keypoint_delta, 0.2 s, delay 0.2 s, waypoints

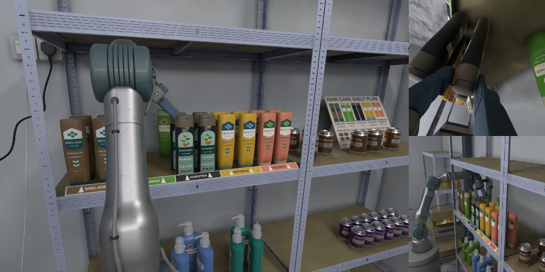R -100 123 853, 64 74 20, -31 1 95, 46. Base. Camera 1333, 0 22 98, 100 -1 0

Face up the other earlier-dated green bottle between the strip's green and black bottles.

R468480490518482506518482506 B500500500
